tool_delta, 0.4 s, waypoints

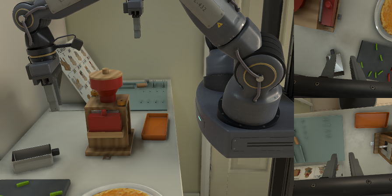R -41 159 1119, 0 100 0, -4 0 -100, 25. L -246 273 729, 9 100 3, 8 2 -100, 30. Base. Camera 1304, -1 34 94, 100 4 0

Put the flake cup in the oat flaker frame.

R541362505500500500500 L450458614500503467500 B500500500
